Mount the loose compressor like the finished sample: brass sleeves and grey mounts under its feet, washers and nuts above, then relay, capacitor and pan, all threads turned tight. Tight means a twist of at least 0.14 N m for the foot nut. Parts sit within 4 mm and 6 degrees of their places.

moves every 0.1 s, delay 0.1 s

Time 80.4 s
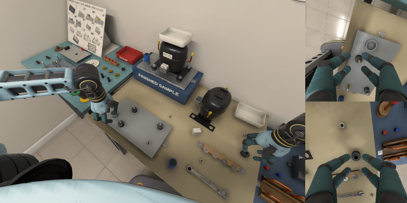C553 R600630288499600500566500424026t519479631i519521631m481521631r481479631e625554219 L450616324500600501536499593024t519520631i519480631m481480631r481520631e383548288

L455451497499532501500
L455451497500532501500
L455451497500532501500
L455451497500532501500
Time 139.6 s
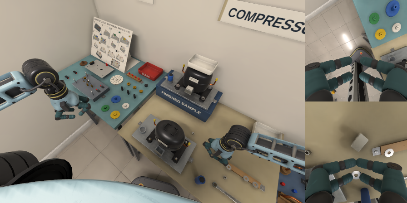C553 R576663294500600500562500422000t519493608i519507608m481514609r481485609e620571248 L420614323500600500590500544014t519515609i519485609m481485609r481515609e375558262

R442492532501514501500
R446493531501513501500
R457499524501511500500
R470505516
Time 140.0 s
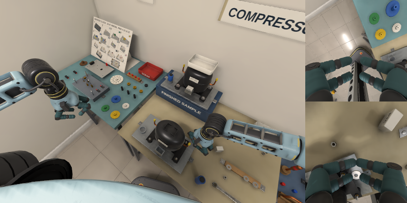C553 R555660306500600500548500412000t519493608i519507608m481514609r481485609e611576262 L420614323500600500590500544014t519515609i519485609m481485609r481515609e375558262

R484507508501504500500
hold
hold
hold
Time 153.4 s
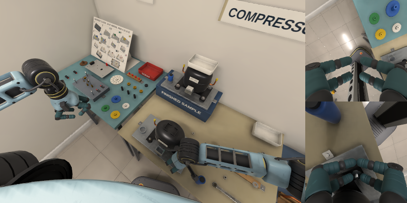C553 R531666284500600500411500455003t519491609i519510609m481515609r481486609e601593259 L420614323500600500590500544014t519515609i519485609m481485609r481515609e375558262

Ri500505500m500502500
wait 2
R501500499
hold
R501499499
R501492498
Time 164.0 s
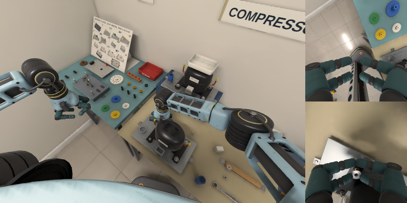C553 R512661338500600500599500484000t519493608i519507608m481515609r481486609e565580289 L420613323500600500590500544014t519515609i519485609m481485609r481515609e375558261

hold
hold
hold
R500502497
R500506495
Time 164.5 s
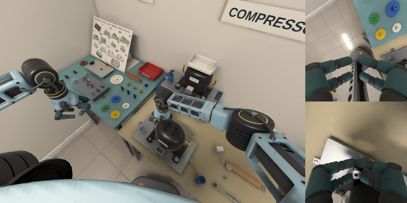C553 R512661338500600500599500484000t519493608i519507608m481515609r481486609e565580289 L420613323500600500590500544014t519515609i519485609m481485609r481515609e375558261

R500508495
R500509496
hold
hold
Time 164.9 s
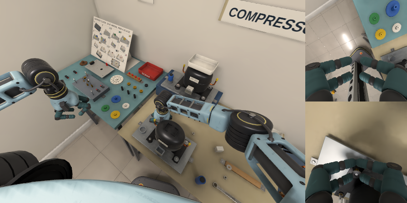C553 R512664337500600500599500484000t519493608i519507608m481515609r481486609e565581288 L420613323500600500590500544014t519515609i519485609m481485609r481515609e375558262

R501501499
hold
hold
hold
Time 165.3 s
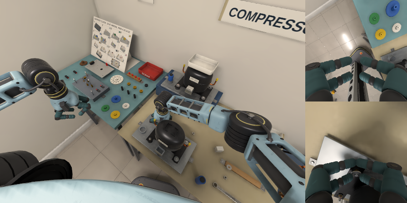C553 R512665337500600500599500484000t519493608i519507608m481515609r481486609e564581288 L420613323500600500590500544014t519515609i519485609m481485609r481515609e375558261

R501502499
R501505499
hold
hold
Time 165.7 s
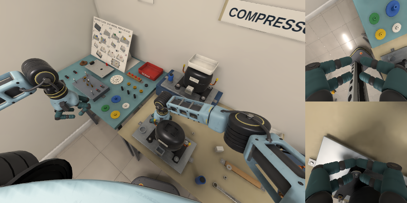C553 R512666337500600500599500484000t519493608i519507608m481515609r481486609e564581288 L420613323500600500590500544014t519515609i519485609m481485609r481515609e375558261

R500501499
hold
Rm500498499
hold
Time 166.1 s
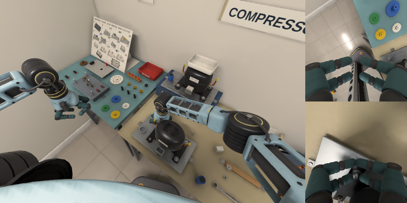C553 R512666337500600500599500484000t519493608i519507608m481514608r481486609e563582288 L420613323500600500590500544014t519515609i519485609m481485609r481515609e375558262

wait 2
Rt500499501i500501500r500501499
R501499498t500495501i500505501m500501500r500499499
Rt500491501i500509501m500503501r500496500
R501499499t500490501i500510501m500504501
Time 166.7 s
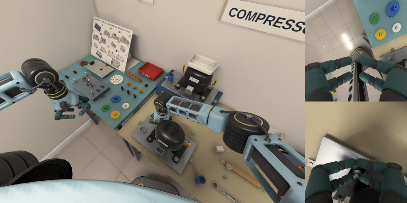C553 R512666337500600500599500484001t519492609i519508608m481514608r481486609e563582288 L420613323500600500590500544014t519515609i519485609m481485609r481515609e375558262

Rt500493500
Rt500497500r500498500
hold
hold
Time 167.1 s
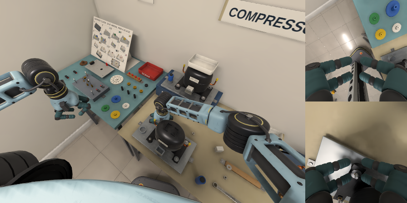C553 R512666337500600500599500484020t519482609i519518609m481518609r481482609e563582288 L420613323500600500590500544014t519515609i519485609m481485609r481515609e375558262

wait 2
R501495499
R500486500
R506477502500506500500
R516470505500515500500
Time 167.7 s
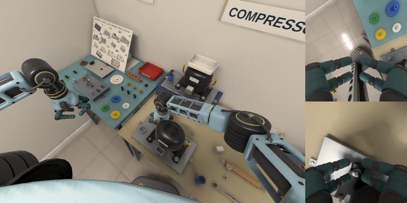C553 R512664337500600500599500484020t519482609i519518609m481518609r481482609e564581288 L420613323500600500590500544014t519515609i519485609m481485609r481515609e375558261

R532473503500529500500
R548482498500543500500
R561491492499553500500
R567497489499559501500
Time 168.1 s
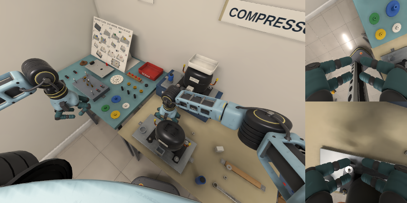C553 R520657338500600501591500459020t519482609i519518609m481518609r481482609e573578288 L420613323500600500590500544014t519515609i519485609m481485609r481515609e375558261

R570499487499562501500
R569500485500563500500
R568500482499564500500
R566500479499565500500
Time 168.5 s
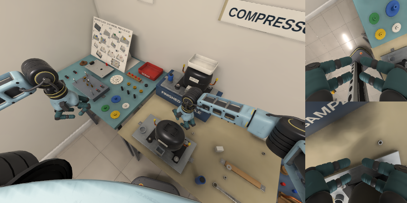C553 R543656334499600501539501408020t519482609i519518609m481518609r481482609e590578281 L420613323500600500590500544014t519515609i519485609m481485609r481515609e375558261

R563500473499565500500
R559500467499566500500
R554500461499566500500
R549500456500566500500
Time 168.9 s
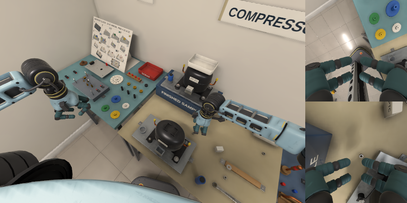C553 R561656327499600500478500402020t519482609i519518609m481518609r481482609e605577269 L420613323500600500590500544014t519515609i519485609m481485609r481515609e375558261

R543500449499566500500
R538500444499566500500
R533500439499566500500
R530500436499565500500
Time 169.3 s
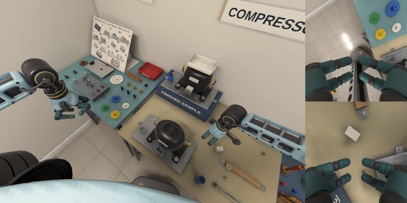C553 R577656310500600501414500449020t519482609i519518609m481518609r481482609e616576253 L420613323500600500590500544014t519515609i519485609m481485609r481515609e375558262

R528500434499564500500
R526500434499564501500
R524504437499561501500
R522512442499556501500
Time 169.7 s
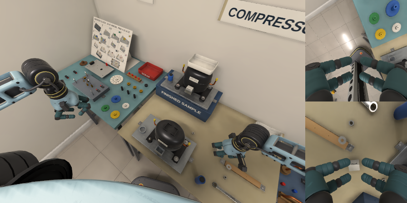C553 R584656293500600501400500509020t519482609i519518609m481518609r481482609e623570234 L420613323500600500590500544014t519515609i519485609m481485609r481515609e375558262

R517520454499544500500
R511526471499527500500
R506523485
R502515494
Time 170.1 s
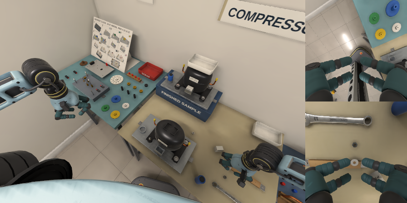C553 R591662277500600500419500559020t519482609i519518609m481518609r481482609e625564224 L420613324500600500590500544014t519515609i519485609m481485609r481515609e375558262

R500507497
hold
hold
hold
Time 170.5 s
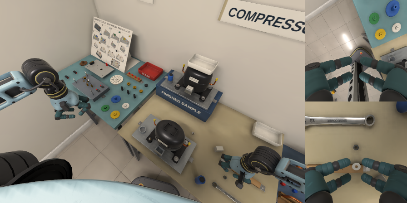C553 R591665276500600500420500560020t519482609i519518609m481518609r481482609e624565224 L420613324500600500590500544014t519515609i519485609m481485609r481515609e375558262

hold
hold
hold
R499500500
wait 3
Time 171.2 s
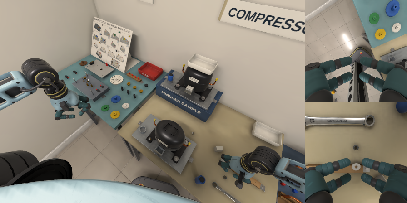C553 R591665276500600500420500560020t519482609i519518609m481518609r481482609e624565224 L420613324500600500590500544014t519515609i519485609m481485609r481515609e375558262

R500509499
R500518499
R500523498
R500521499e497510510
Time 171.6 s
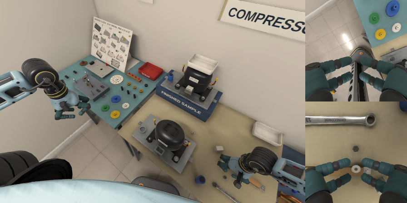C553 R591668276500600500420500560020t519482609i519518609m481518609r481482609e624567225 L420613324500600500590500544014t519515609i519485609m481485609r481515609e375558262

R500514499
hold
hold
hold
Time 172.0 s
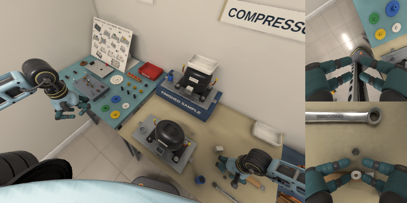C553 R591673276500600500420500560020t519482609i519518609m481518609r481482609e624569227 L420614324500600500590500544014t519515609i519485609m481485609r481515609e375558262

Rr500500501
hold
Rt500505500i500495500m500496501r500504501
hold
Rt500505500i500495500m500495501r500504501
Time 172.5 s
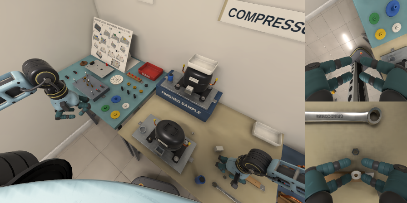C553 R591673276500600500420500560016t519484609i519516609m481516609r481484609e624569227 L420614324500600500590500544014t519515609i519485609m481485609r481515609e375558262

Rt500505500i500495500m500495501r500505501
Rt500505500i500495500m500495500r500505500
Rt500505500i500495500m500500499r500500499
Rt500505500i500495500m500500499r500500499
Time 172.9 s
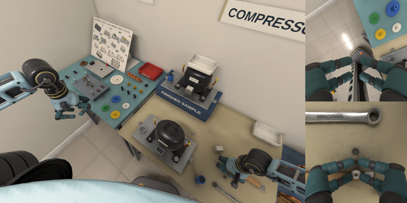C553 R591673276500600500420500560003t519491609i519510609m481514610r481485610e624569227 L420614324500600500590500544014t519515609i519485609m481485609r481515609e375558262

Rt500504500i500495500
Rt500500499i500499499m500497499r500502499
Rt500500498i500499498r500503499
R500500499
R500491499t500501499i500498498m500496499r500504499
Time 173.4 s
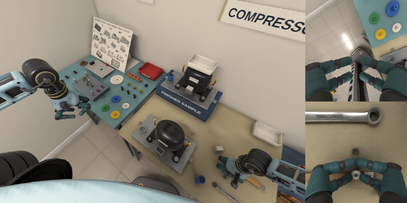C553 R591673276500600500420500560000t519493609i519507609m481514609r481485609e624569227 L420614324500600500590500544014t519515609i519485609m481485609r481515609e375558262

R500479499i500499499m500497499r500503499
R500461499
R500446498
R500435498
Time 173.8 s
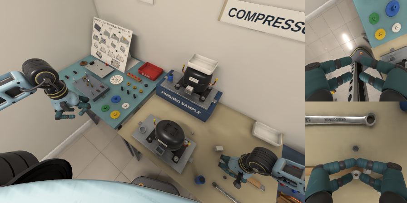C553 R591666276500600500420500560000t519493608i519507608m481514609r481485609e624566225 L420613323500600500590500544014t519515609i519485609m481485609r481515609e374558262

R500430499
R500428499
R500428499
R496431503500497500500
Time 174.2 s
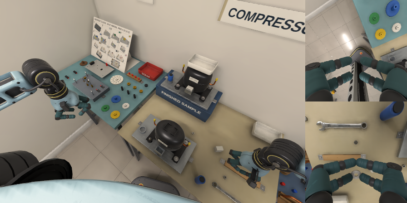C553 R591647276500600500420500561000t519493608i519507608m481514609r481485609e625556218 L420614324500600500590500544014t519515609i519485609m481485609r481515609e375558262

R491437507500491500500
R485452514500474500500
R479468519499456500500
R474483524500442500500
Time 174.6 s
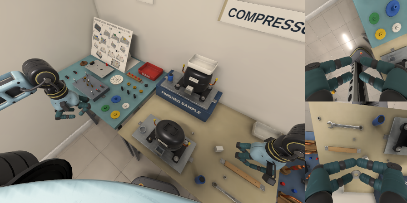C553 R589627278500600501415500553000t519493608i519507608m481514609r481485609e625550215 L420613324500600500590500544014t519515609i519485609m481485609r481515609e375558262

R469492527500435500500
R464496527500433500500e499529548
R460498525500433500500
R456499520501432500500
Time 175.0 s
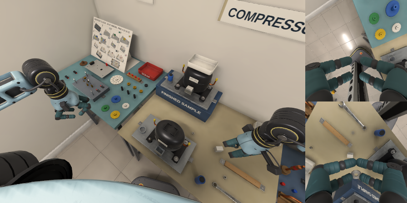C553 R578622288500600500402500481000t519493608i519507608m481514609r481485609e626558226 L420614324500600500590500544014t519515609i519485609m481485609r481515609e374558262

R453499516501432500500
R452499513501432500500
R451499511501432500500e482517550
R451499511500432500500
